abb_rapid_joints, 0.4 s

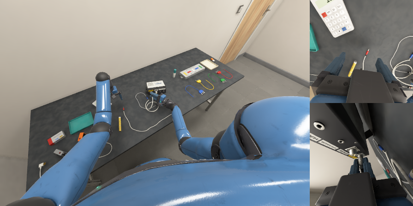R joints 12 9 73 95 -49 11, 654 -168 81, 80 60 -2, -23 26 -94, 17. L joints -8 41 69 0 -110 16, 653 133 123, 0 0 -100, 14 -99 0, 94. Torso joints 656. Camera 100 -22 771, 55 -17 -82, -30 -95 0
T_ROB_R: MoveAbsJ [12.3,9.3,72.7,95.1,-49.3,10.9], vmax, fine, tool0;
T_ROB_R: g_MoveTo 16.8;
T_ROB_L: MoveAbsJ [-8.2,41.5,68.7,-0.1,-110.3,16.1], vmax, fine, tool0;
T_ROB_L: g_MoveTo 94.0;
Set_torso [655.6];

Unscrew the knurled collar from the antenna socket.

T_ROB_R: MoveAbsJ [12.2,10.1,82.2,68.2,-54.9,19.5], vmax, fine, tool0;
T_ROB_R: g_MoveTo 0.0;
T_ROB_L: MoveAbsJ [-8.2,41.4,68.8,0.0,-110.3,16.1], vmax, fine, tool0;
